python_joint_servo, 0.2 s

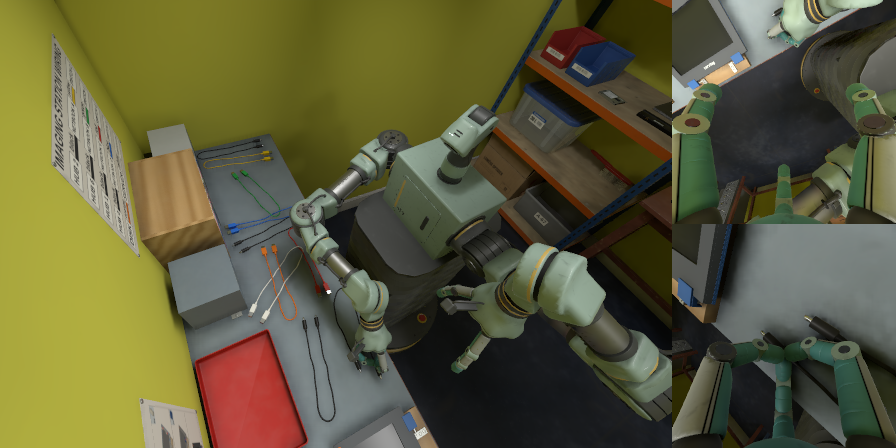R joints 82 -10 -89 92 -131 73 3, 386 286 806, 8 54 -84, -13 -83 -54, 2, tips 0 -8 131, 9 4 132, -8 4 133. L joints 155 63 -103 114 -113 160 -101, 270 336 1125, 0 0 -100, 0 -100 0, 142, tips 0 82 147, 71 -41 147, -71 -41 147. Torso joints 221. Base. Camera 630 326 1714, -34 -45 -82, -86 50 9
right.servo_j([1.430, -0.182, -1.552, 1.598, -2.285, 1.276, 0.054])
right.gripper.move(0.002)
right.move_thumb(0.000, -0.008, 0.131)
right.move_index(0.009, 0.004, 0.132)
right.move_middle(-0.008, 0.004, 0.133)
left.servo_j([2.704, 1.094, -1.806, 1.995, -1.972, 2.788, -1.755])
left.gripper.move(0.142)
left.move_thumb(0.000, 0.082, 0.147)
left.move_index(0.071, -0.041, 0.147)
left.move_middle(-0.071, -0.041, 0.147)
torso.move(0.221)
base.move(0.000, 0.000, 0.000)

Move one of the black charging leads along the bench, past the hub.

right.servo_j([1.428, -0.183, -1.553, 1.597, -2.288, 1.274, 0.055])
right.gripper.move(0.018)
right.move_thumb(0.000, -0.017, 0.133)
right.move_index(0.015, 0.009, 0.132)
right.move_middle(-0.015, 0.009, 0.132)
